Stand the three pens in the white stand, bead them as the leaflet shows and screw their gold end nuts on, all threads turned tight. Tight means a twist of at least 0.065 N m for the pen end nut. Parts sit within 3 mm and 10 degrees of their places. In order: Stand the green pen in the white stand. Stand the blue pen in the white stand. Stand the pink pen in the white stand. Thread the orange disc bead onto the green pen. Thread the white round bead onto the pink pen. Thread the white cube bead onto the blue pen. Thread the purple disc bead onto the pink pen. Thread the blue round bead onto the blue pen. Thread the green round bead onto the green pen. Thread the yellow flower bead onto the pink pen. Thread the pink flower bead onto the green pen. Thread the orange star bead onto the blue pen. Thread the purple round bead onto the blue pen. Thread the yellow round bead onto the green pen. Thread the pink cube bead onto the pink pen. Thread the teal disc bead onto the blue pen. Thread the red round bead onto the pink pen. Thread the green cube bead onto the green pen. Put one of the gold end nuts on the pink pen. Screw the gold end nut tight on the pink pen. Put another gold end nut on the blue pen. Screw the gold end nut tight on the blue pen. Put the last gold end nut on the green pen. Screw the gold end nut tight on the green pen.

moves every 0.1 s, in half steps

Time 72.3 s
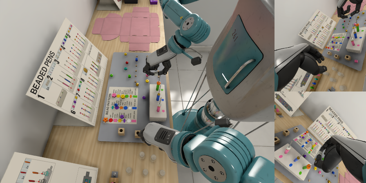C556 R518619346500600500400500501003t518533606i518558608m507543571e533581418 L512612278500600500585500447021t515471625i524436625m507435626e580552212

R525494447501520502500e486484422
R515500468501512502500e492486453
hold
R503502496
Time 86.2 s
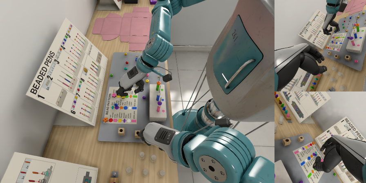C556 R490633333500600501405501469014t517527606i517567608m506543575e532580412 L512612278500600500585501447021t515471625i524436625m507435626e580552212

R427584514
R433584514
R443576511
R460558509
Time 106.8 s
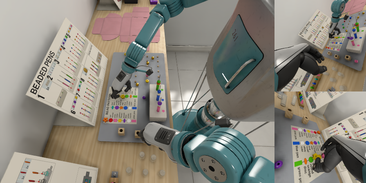C556 R480657348500600499423499436018t517524607i517570608m506543574e537587422 L512612278500600500585500447021t515471625i524436625m507435626e580552212

R500534500
R501530502e504510494
R500520500e499504494
R498510501e501502497
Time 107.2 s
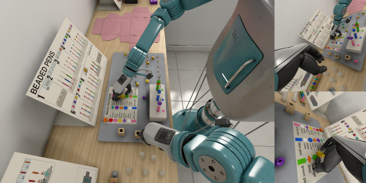C556 R480663348498600498423498436018t517524607i517570608m506543574e538589421 L512612278500600500585500447021t515471625i524436625m507435626e580552212

Re502502499
hold
Rt500503500i500497500
Rt501505500i501495500
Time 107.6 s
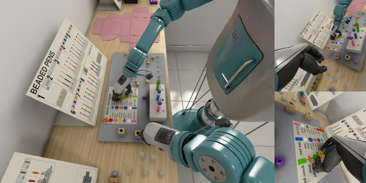C556 R480663348498600498423498436016t517525607i517569608m506543574e538589420 L512612278500600500585500447021t515471625i524436625m507435626e580552212

hold
Ri501495500
Rt500502500i500495500
Ri500495500
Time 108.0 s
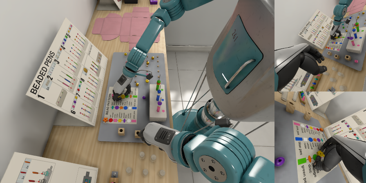C556 R480663348498600498423498436009t517529607i518562608m506543574e538589420 L512612278500600500585500447021t515471625i524436625m507435626e580552212

Rt500502500i500495500
Rt500503500i500495500
Rt500500499i500499499
Rm500500498
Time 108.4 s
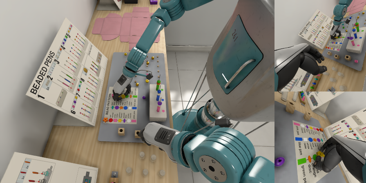C556 R480663348498600498423498436008t517529607i518560608m506543574e538589420 L512612278500600500585500447021t515471625i524436625m507435626e580552212

R500502500
Rt500502500i500498500m500500497
hold
hold
hold
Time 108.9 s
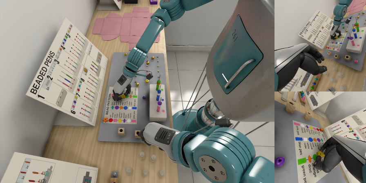C556 R480663348498600498423498436007t517530607i518561608m506543571e538589420 L512612278500600500585501447021t515471625i524436625m507435626e580552212

Rm500500499
R500496500
R500484500502500499500
R502466495503504496500
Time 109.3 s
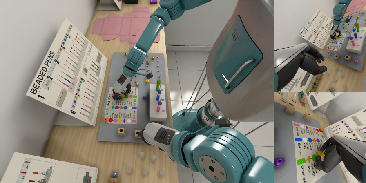C556 R480661348499600499423498436007t517530607i518561609m506543570e538589421 L512612278500600500585500447021t515471625i524436625m507435626e580552212

R507444487501508497500
R519426479501516497500
R531414473502526499500e490476507
R545410469500530500500e488478499
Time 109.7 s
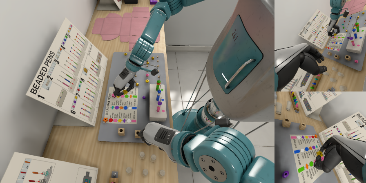C556 R485645344500600500415500448007t517530607i518561609m506543570e536585423 L512612278500600500585501447021t515471625i524436625m507435626e580552212

R557414467500532500500e490484489
R565420465500534500500
R571426460500534500500
R580436458502532499500
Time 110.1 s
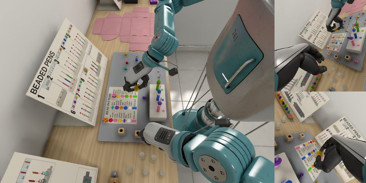C556 R499628336499600499405499470007t517531607i518561609m506543570e534583419 L512612278500600500585500447021t515471625i524436625m507435626e580552212

R585444455502532499500
R584456453501530497500e493500423
R579468453501528497500
R566482462502524499500e502500428
